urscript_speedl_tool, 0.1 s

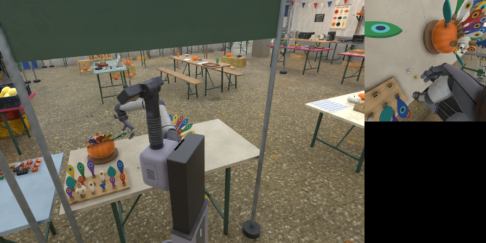R -419 708 1271, -24 79 -57, 83 47 30, 35, tips 13 16 104, 20 63 105, 6 63 106, -8 34 55. Base. Camera 936, -2 43 90, 100 5 0

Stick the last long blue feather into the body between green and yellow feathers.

speedl(in_tool([-0.069, -0.064, 0.068, -0.81, -0.40, -0.72]), a=5)
rq_move(146)
set_thumb([0.000, 0.000, 0.000])
set_index([0.000, 0.000, 0.000])
set_middle([0.000, 0.000, 0.000])
set_ring([0.000, 0.000, 0.000])
set_base([0.000, 0.000, 0.00])
